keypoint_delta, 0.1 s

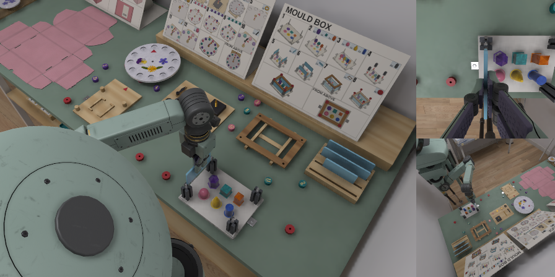R -30 856 527, 0 100 0, 78 1 -63, 4. Base. Camera 987, 0 81 58, 100 0 0

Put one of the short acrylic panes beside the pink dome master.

R500502500504499497497499503 B500500500
